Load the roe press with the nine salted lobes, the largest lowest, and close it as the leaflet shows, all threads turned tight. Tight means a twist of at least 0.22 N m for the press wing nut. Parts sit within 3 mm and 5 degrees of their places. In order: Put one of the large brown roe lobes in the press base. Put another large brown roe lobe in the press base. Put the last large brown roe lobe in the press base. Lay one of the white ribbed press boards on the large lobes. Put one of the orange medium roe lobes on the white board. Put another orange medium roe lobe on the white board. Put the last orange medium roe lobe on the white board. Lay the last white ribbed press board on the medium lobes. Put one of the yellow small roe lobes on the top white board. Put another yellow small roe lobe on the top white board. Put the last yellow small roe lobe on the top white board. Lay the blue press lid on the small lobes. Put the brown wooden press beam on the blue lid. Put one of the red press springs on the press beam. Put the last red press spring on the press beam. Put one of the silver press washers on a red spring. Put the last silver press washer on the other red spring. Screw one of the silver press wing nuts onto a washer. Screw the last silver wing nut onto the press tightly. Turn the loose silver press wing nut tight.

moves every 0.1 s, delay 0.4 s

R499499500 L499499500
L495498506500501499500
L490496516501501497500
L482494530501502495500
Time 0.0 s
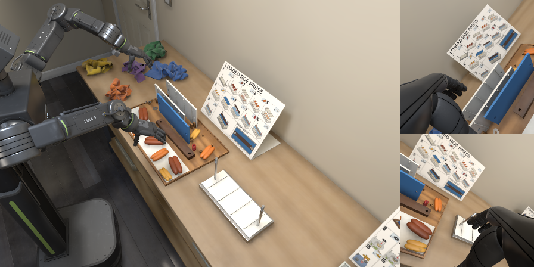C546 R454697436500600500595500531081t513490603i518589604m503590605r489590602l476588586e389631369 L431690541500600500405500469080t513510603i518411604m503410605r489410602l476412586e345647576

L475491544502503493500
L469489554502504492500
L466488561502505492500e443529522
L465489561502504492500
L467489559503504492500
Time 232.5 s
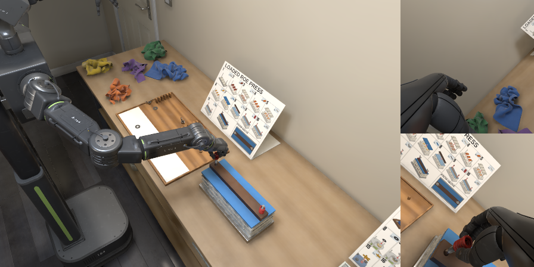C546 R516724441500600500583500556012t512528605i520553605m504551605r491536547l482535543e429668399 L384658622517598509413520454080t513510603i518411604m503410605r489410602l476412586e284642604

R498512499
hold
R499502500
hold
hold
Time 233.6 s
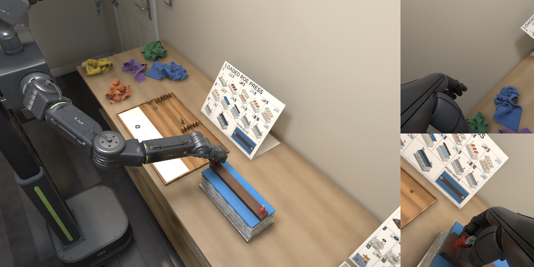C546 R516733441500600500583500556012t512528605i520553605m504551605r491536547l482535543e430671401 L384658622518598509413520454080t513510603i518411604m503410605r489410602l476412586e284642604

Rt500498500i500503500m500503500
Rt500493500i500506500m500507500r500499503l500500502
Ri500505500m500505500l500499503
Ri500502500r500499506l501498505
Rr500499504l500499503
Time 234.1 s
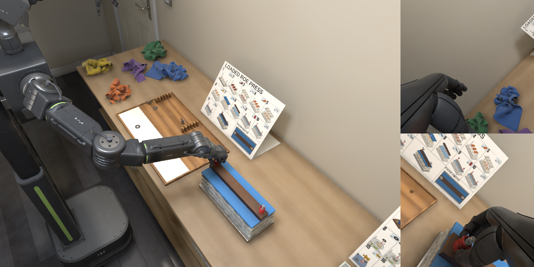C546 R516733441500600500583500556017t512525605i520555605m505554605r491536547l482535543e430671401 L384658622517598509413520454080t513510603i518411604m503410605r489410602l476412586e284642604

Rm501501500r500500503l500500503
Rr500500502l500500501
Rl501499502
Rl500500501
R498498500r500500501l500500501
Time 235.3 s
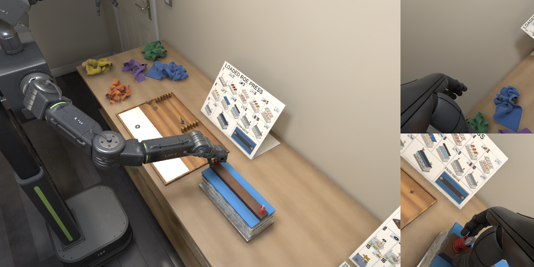C546 R516732441500600500583500556029t512518605i520560605m506560605r492534555l482533550e430671401 L384658622517598509413520454080t513510603i518411604m503410605r489410602l476412586e284642604

R441513555500495500500
R439518556500493500500e498501498
R439520555500492500500
R439522554501492500500
R439521554501491500500
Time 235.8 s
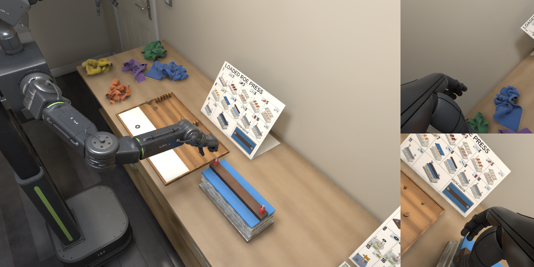C546 R505727451501600500582499557029t512518605i520560605m506560605r492534555l482533550e426667396 L384658622517598509413520454080t513510603i518411604m503410605r489410602l476412586e284642604

R439522554501491501500
R439521553500490501500
R438521553500489501500
R438521552500489500500e510527526
R438521552501488500500
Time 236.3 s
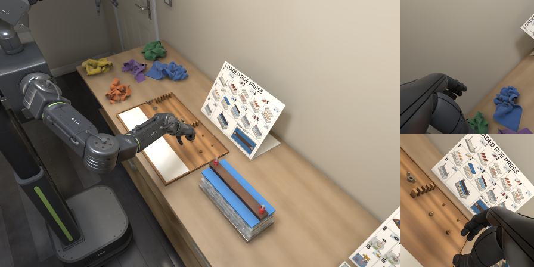C546 R482735473502600499576499565029t512518605i520560605m506560605r492534555l482533550e426669396 L384658622517598509413520454080t513510603i518411604m503410605r489410602l476412586e284642604

R438521551501488501500
R438521550501488501500
R438521550500489501500
R438522549500489501500
R439524548500489501500e497537546
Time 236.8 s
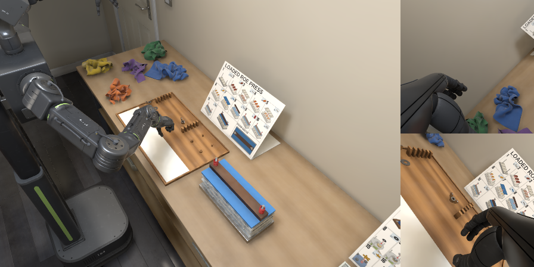C546 R458744494502600499566499575029t512518605i520560605m506560605r492534555l482533550e430680405 L384658622517598509413520454080t513510603i518411604m503410605r489410602l476412586e284642604

R441526546501489501500e494535546
R449528539501490500500
R463529528501492500500
R477524516501494500500
R488515507
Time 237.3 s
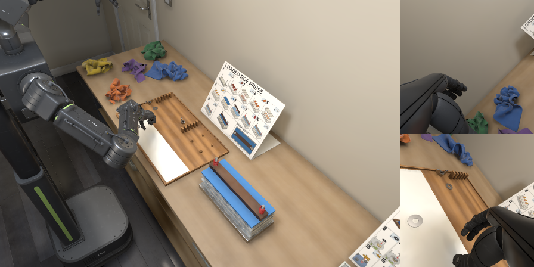C546 R433753514500600499554500584029t512518605i520560605m506560605r492534555l482533550e431695421 L384658622517598509413520454080t513510603i518411604m503410605r489410602l476412586e284642604

hold
hold
hold
hold
hold
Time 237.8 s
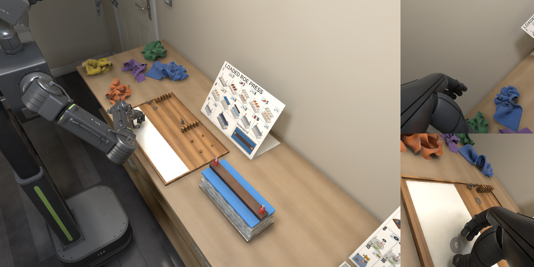C546 R419763526500600500544500590029t512518605i520560605m506560605r492534555l482533550e427704432 L384658623518598509413520454080t513510603i518411604m503410605r489410602l476412586e284642604

R500500498
R501500497
hold
hold
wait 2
Ri500502500m500499500
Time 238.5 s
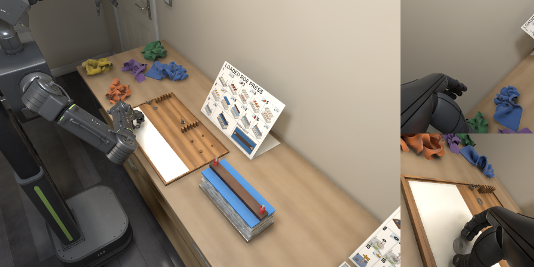C546 R419764526500600500544500590029t512518605i520560605m506560605r492534555l482533550e427705433 L384658622518598509413520454080t513510603i518411604m503410605r489410602l476412586e284642604

Rt500493501i499509502m499493497
Rt500483501i496519501m499482483
Rt501476499i495523498m499478467
Rt501478498i495519497m500485467
Ri498511497m500495480
Ri498504499m501500490
Rm501500495
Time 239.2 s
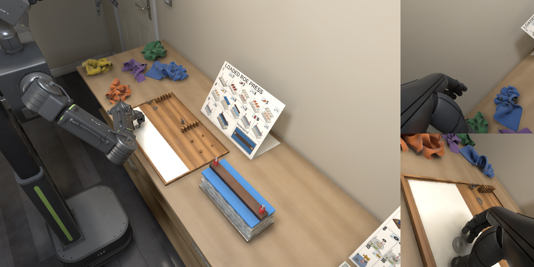C546 R419764526500600500544500590037t512511606i518570607m505551599r492534555l482533550e427704432 L384658622518598509413520454080t513510603i518411604m503410605r489410602l476412586e284642604

hold
hold
Rt500508501i500496502m500500499
Rt500512497i500491500
Rt500516490i500490496
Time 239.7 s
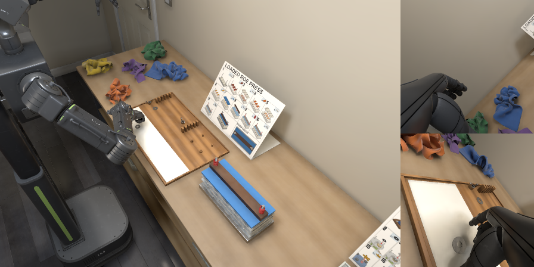C546 R419764526500600500544500590061t513490603i513590604m505537564r492534555l482533550e427704432 L384658622518598509413520454080t513510603i518411604m503410605r489410602l476412586e284642604

Rt500513487i500488489
Rt500511491i500489488
Rt500509496i500490492
Rt500503498i500491496
Rt500504499i500498499
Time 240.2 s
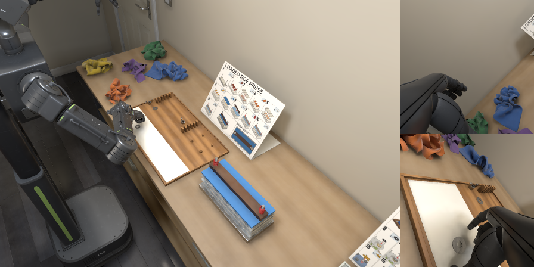C546 R419764526500600500544500590039t513505597i513577602m505536562r492534555l482533550e427704432 L384658622518598509413520454080t513510603i518411604m503410605r489410602l476412586e284642604

Rt500501500i500499500
Rt500502499i500498499m500500499r500500499l500500499
Rt500501500i500498500m499500500r500501500l501500500
Rt500499500i500498500r500501500
Rm500500501r500500501
Rt501500500i500499500
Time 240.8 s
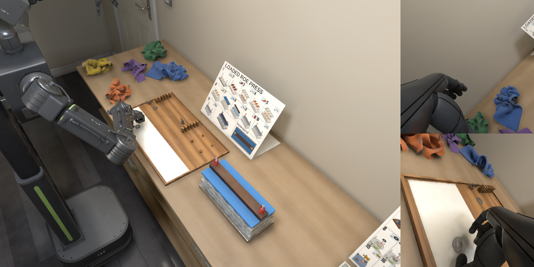C546 R419764526500600500544500590022t513516590i513564591m505536562r492534555l482533550e427704432 L384658622518598509413520454080t513510603i518411604m503410605r489410602l476412586e284642604

R500502498t500504499i500496499m500500499r500500499l500500499
R499510498t500501500i500501500m500501500r500500499l499500500
R499515498i500501500m500501500
R499512498m500500501r500500501
Rl501500500
R500502498
hold
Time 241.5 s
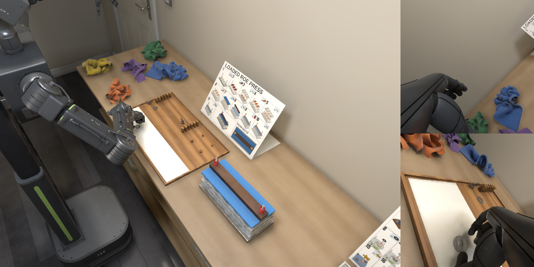C546 R419765526500600500544500590019t513517590i514561591m505537562r492534555l482533550e427705432 L384658622518598509413520454080t513510603i518411604m503410605r489410602l476412586e284642604

hold
hold
R500500500
R500501502
R500501504
R500502504501501500500
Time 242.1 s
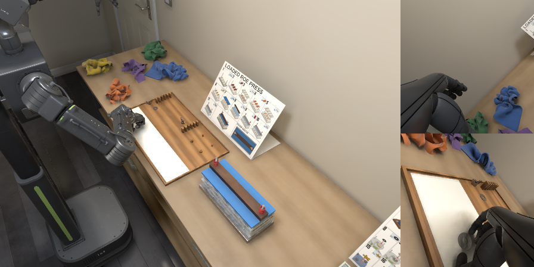C546 R419768525500600500544500590020t513517590i514562591m505537563r492534556l482533550e426706432 L384658622518598509413520454080t513510603i518411604m503410605r489410602l476412586e284642604

R500503503
R500504501
R500505500
R500505499
R500499499i500501501
hold
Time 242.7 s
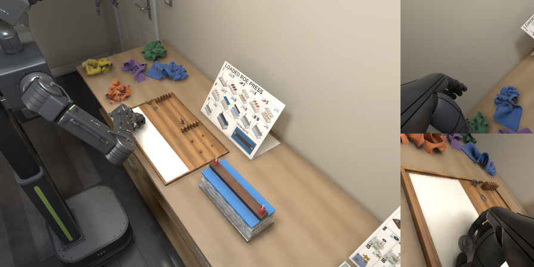C546 R419769527500600501545499590020t513517590i514562591m505537563r492534556l482533550e425707434 L384658622518598509413520454080t513510603i518411604m503410605r489410602l476412586e284642604

R500499499
hold
hold
hold
Rt501503500i500498501
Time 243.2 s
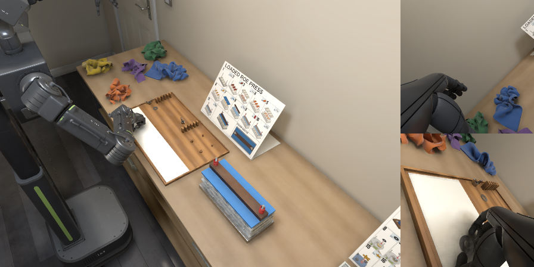C546 R419769527500600501545499589020t513516590i514562591m505537563r492534556l482533550e425707434 L384658622518598509413520454080t513510603i518411604m503410605r489410602l476412586e284642604

Rt501505500i500495500
hold
Rt500503500i500495500
Rt500502500i501495500
Rt500502500i501495500
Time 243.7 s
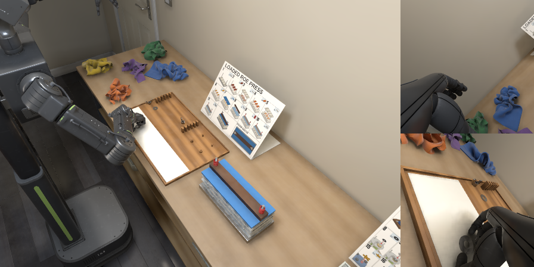C546 R419769527500600501545499589020t514517590i514562592m505537563r492534556l482533550e425707434 L384658622518598509413520454080t513510603i518411604m503410605r489410602l476412586e284642604

Rt500502500i500497500
Rt500500499i500498499m500500499r500500499
Rt500503498i500496498m500500497r500500497l500500498
R500501499
Rt501505498i501495498m500500497l500500498
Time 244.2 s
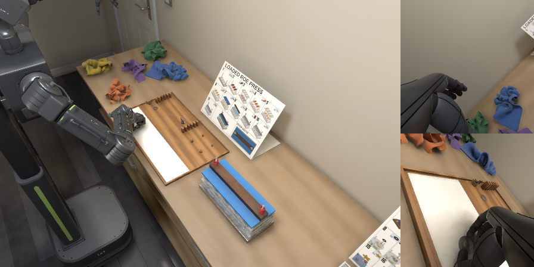C546 R419769527500600501545499589012t514522591i515555592m505537563r492534556l482533550e425707434 L384658622518598509413520454080t513510603i518411604m503410605r489410602l476412586e284642604

Rm500500497r500500498l501500498
Rr500500498
Rt500504498m500500497r500500498l500500498
R499501499
Rm500500498r500500498l500500498
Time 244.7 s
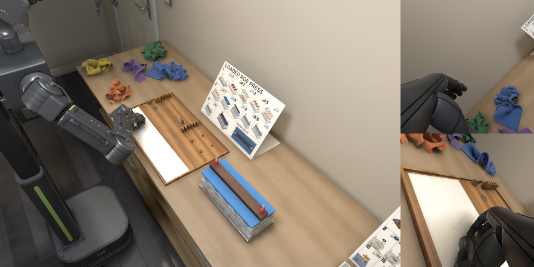C546 R419769527500600501545499589011t514522590i514555591m505537560r492534553l482533548e425707434 L384658622518598509413520454080t513510603i518411604m503410605r489410602l476412586e284642604

Rm500500498r500500498l500501498
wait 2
R499496499m500501499r500501499l500501499
R499492499
R500487499
R501483498
R505480494500502500500i501494498r499501499
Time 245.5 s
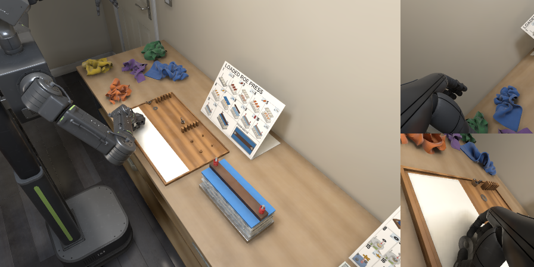C546 R419769527500600501545499589011t515522590i515555591m505537554r492534549l482534544e425707434 L384658622518598509413520454080t513510603i518411604m503410605r489410602l476412586e284642604

R511476489500503500500
R521475479500506500500
R531475471499507500500
R538477464499508501500
R542479460499508501500e509469465
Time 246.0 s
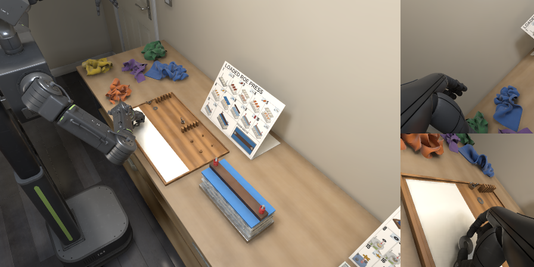C546 R419764527500600501545499589012t515522590i515555592m505538553r492535548l482535543e426706433 L384658622518598509413520454080t513510603i518411604m503410605r489410602l476412586e284642604

R544481459500509501500e506468464
R545482459500509500500e504468466
R545482459500509500500
R545482459499509500500
R544483458499510500500
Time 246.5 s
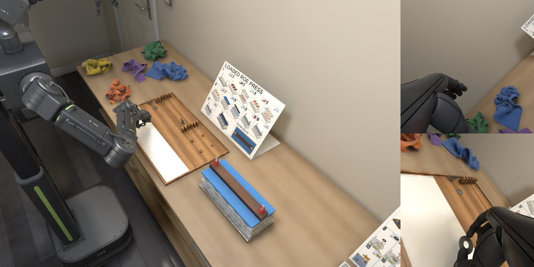C546 R431755516499600500553500585012t515522590i515555592m505538553r491535547l482535543e429697422 L384658622518598509413520454080t513510603i518411604m503410605r489410602l476412586e284642604

R544483459499510500500
R544483459499509500500
R545482459500509500500
R545482459500509500500
R545482459500509500500
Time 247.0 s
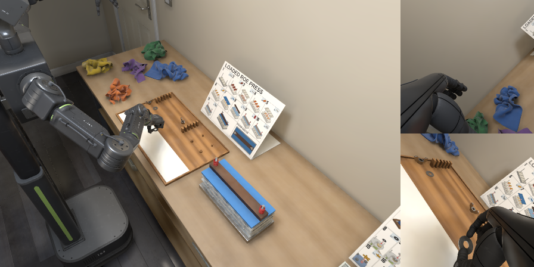C546 R449748500499600500563501577012t515522590i515555592m505538553r491535547l482535543e430685409 L384658622518598509413520454080t513510603i518411604m503410605r489410602l476412586e284642604

R544481459499508500500
R544480459499507500500
R544481459499507499500
R544480460500507499500
R544481460500506499500
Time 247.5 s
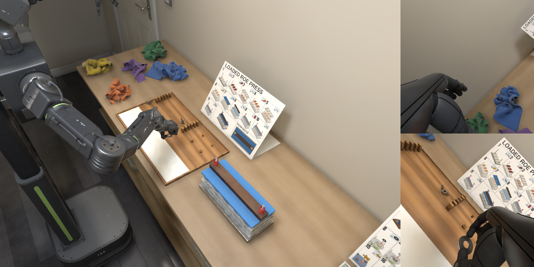C546 R467742484498600500572501569012t515522590i515555592m505538553r491535547l482535543e428675400 L384658622518598509413520454080t513510603i518411604m503410605r489410602l476412586e284642604

R544480459500506499500
R544480460500505499500
R544480460500505499500
R544481460500504499500
R544482460500504499500
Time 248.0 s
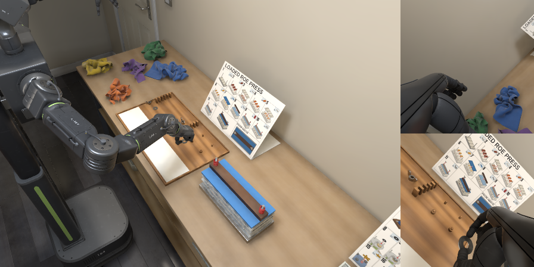C546 R485734468499600499579502562012t515522590i515555592m505538553r491535547l482535543e425669395 L384658622518598509413520454080t513510603i518411604m503410605r489410602l476412586e284642604

R544484460e508500510
R541489462500502499500e512501514
R533499470
R523508479
R512510489
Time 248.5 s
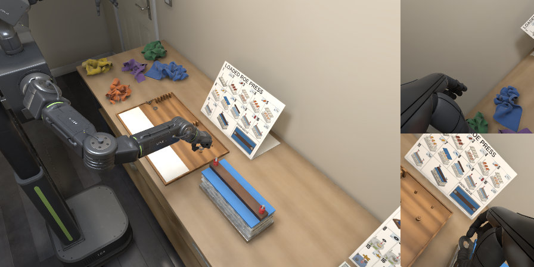C546 R503727453499600500582501557012t515522590i515555592m505538553r491535547l482535543e426667395 L384658622518598509413520454080t513510603i518411604m503410605r489410602l476412586e284642604

hold
hold
R499500499
hold
Rt499503499i501493497
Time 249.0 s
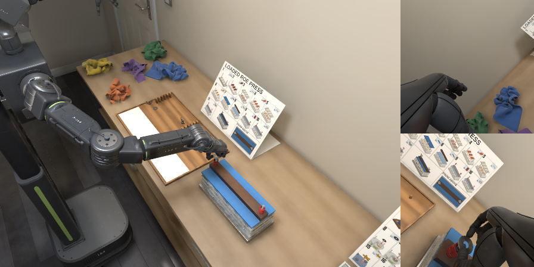C546 R516727441499600500583501555012t515522590i515555592m505538553r491535547l482535543e430669400 L384658622517598509413520454080t513510603i518411604m503410605r489410602l476412586e284642604

R498500500502500499500
R498500500505500499500
R497500500506500499500
R498500500505500499500
R498501500
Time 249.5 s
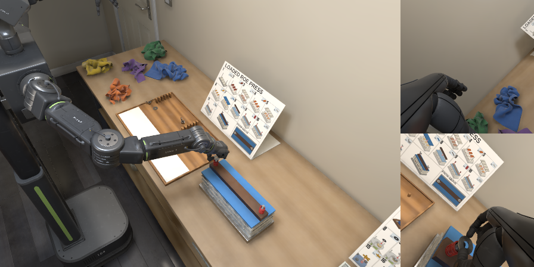C546 R516727441500600500583500555012t514522591i515555592m505538553r491535547l482535543e430669400 L384658622518598509413520454080t513510603i518411604m503410605r489410602l476412586e284642604

R499502500
R499503500
R499504500
R499505500
R499499500
